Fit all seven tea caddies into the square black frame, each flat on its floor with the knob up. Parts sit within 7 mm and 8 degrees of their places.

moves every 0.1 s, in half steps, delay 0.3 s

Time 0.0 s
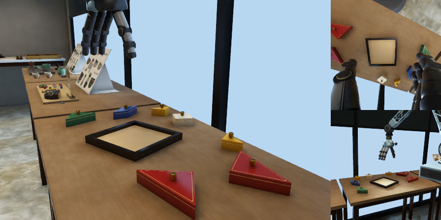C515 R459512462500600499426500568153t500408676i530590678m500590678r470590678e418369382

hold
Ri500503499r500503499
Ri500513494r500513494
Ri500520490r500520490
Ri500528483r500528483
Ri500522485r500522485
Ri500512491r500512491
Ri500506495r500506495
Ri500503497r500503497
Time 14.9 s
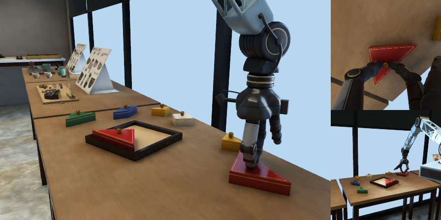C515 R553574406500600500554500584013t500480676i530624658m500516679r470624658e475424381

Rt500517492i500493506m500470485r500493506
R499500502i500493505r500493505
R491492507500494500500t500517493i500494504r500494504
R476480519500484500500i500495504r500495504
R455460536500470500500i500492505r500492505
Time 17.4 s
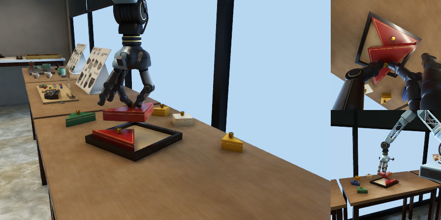C515 R471554471500600500403500525008t500482675i530601674m500514678r470601674e446396400

R485516512500492500500
hold
hold
hold
hold
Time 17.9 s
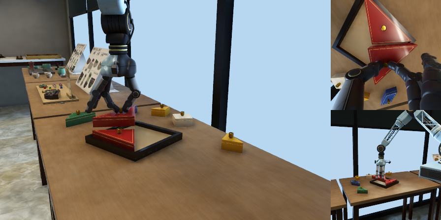C515 R461561479500600500400500502008t500482675i530601674m500514678r470601674e446401408

R497504501501498503500
R497508501
R497510501499498502500
R497506501
R500508500
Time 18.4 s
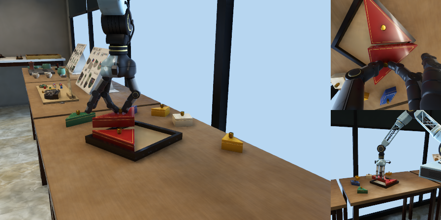C515 R461561479499600500400499502008t500482675i530601674m500514678r470601674e447402408

R501514498
R501518498
R499520497
R499522497
R501524498
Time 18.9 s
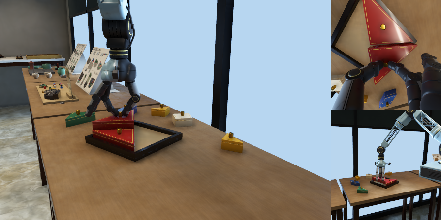C515 R461565480498600500400498501008t500482675i530601674m500514678r470601674e448404409

R500520500
R500514500
R500506500
hold
hold
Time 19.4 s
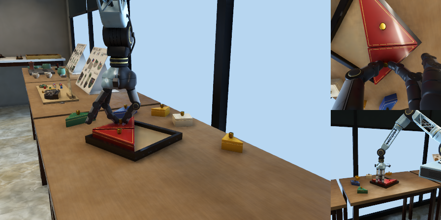C515 R461571479498600500400498501008t500482675i530601674m500514678r470601674e449408412

Rt500509496m500485494
Rt500499500m500499500
Rm500501500
hold
Rt500499500m500500499
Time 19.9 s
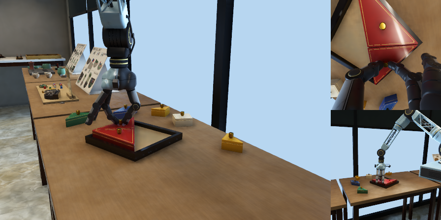C515 R461571479499600500400499501009t500482675i530601674m500514678r470601674e449408412

Rm500501500
Rt500495500m500504500
Rt500495500
Rt500494500
Rm500501500
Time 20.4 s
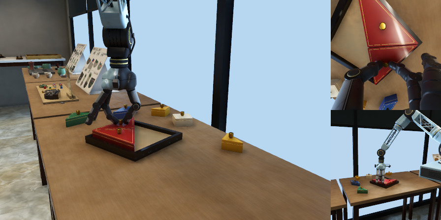C515 R461571479499600500400499501013t500481675i530601674m500517678r470601674e449408412

R500496500t500494500i500508495m500504500r500508495
R500490500t500490501i500513491m500508500r500513491
R502482505t500494501i500514491r500514491
R509476516t500498501i500514490r500514490
R518476537500502500500i500511491r500511491
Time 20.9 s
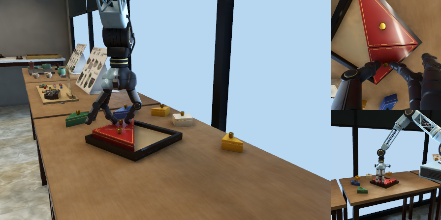C515 R461571479499600500400499501025t500474675i530604672m500521678r470604672e449408412

R531484560500504500500i500507494r500507494
R539494578500504500500t500501500i500505496r500505496
R544500589500504500500
R547500592501504498500
R548500595501506498500
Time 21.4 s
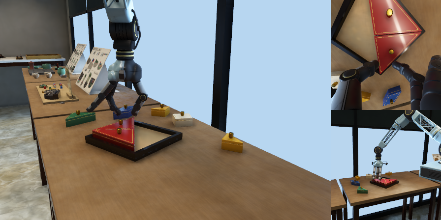C515 R466565489498600500400498503034t500470676i530620661m500527678r470620661e450409413

R548500595501506498500
R546500594501504498500
R547500592501504496500
R546500589501504496500
R543502584501504498500
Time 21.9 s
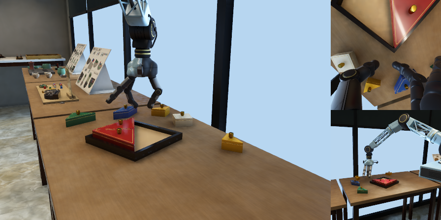C515 R479565515498600499400498507034t500470676i530624657m500527678r470624657e452426425

R538502576503504499500
R534500568503504497500
R529502560
R526506552501502498500
R521510542501502498500
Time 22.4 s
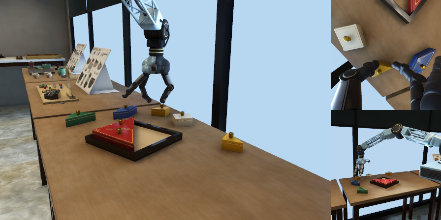C515 R490566537498600499401498511034t500470676i530624657m500527678r470624657e450448439

R512510526
R507508511
hold
hold
hold
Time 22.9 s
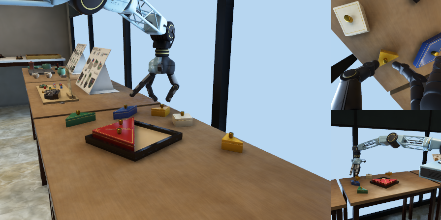C515 R496567548499600500401499513034t500470676i530624657m500527678r470624657e443470449

R500508500t500501500m500499500
R499518502t500505500m500496500
R497526501m500495500
R499524502501502498500t500505500m500495500
R500518500t500505500m500495500
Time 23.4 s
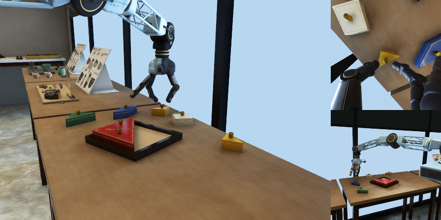C515 R496569548499600500401499513033t500471676i530624657m500527678r470624657e443471450

R500514500t500505500m500495500
Rt500505500m500495500
Rt500505500m500495500
Rt500505500m500495500
Rt500505500m500495500
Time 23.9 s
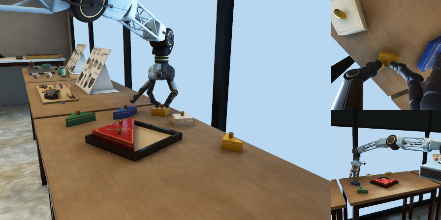C515 R496574549500600500401500514019t500478676i530624657m500520678r470624657e442475450

Rt500503499m500495498
Rt500510496i500496503m500484493r500496503
Rt500516492i500493506m500475487r500493506
Rt500518491i500493506m500473486r500493506
Rt500519491i500492506m500472486r500492506
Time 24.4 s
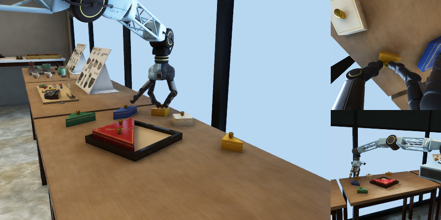C515 R496574549500600500401500514011t500482676i530624657m500516678r470624657e442475450

R500492496t500518492i500492506r500492506
R498482489500504500500i500492506r500492506
R496466475500512500500i500492505r500492505
R493458461500518500500i500492505r500492505
R487454448499522502500
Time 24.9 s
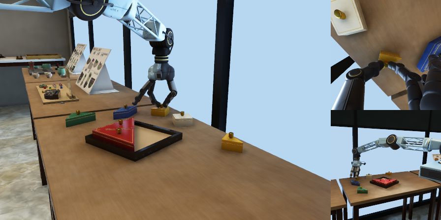C515 R495573548500600500401500514008t500483675i530613666m500515677r470613666e443474450

R485458437499526502500i500493504r500493504
R486460429499530502500
R484466417499536502500e520404441
R480476405499542502500e515404435
R477486395499546502500i500498501r500498501
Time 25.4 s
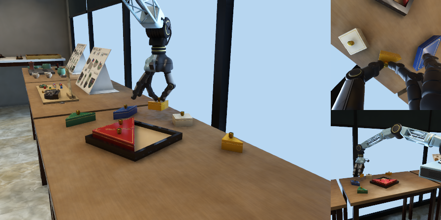C515 R493563535501600500406501534008t500483675i530602673m500515677r470602673e448449440

R476492393499548502500
R476498393499548504500
R478500394499546504500
R478500394499546502500
R475498395499546502500
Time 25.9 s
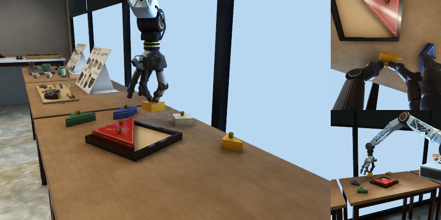C515 R487559508501600500428500569008t500483675i530599675m500515677r470599675e450422424

R478500404499542502500
R484506422497534501500
R489510449497524501500
R494508476
R499506491497504501500
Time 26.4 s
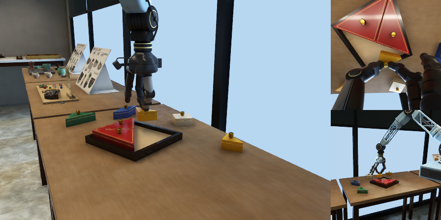C515 R481559480500600501463499593008t500483675i530599675m500515677r470599675e445404413

hold
R500500500
hold
hold
R500504500
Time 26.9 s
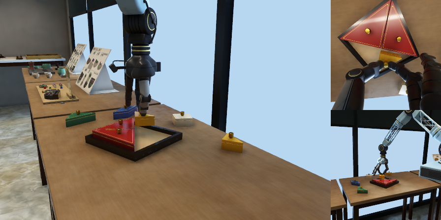C515 R480561475500600500471500596008t500483675i530599675m500515677r470599675e444402412

R500508500
R501516498503500499500
R498520499
R496522499
R496522500
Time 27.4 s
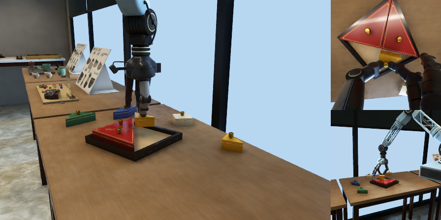C515 R480562475500600500471500596008t500483675i530599675m500515677r470599675e444402412

R498522499
R500522500
R500520500
R501516498
R501508498
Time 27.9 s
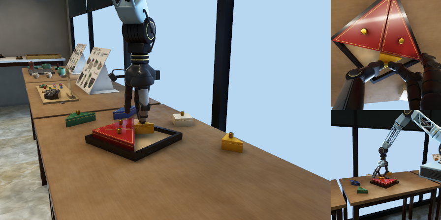C515 R479568475500600501471500596008t500483675i530599675m500515677r470599675e446405414

hold
R500500500
hold
Rt500513494i500499500m500478490r500499500
Rt500505498m500492497
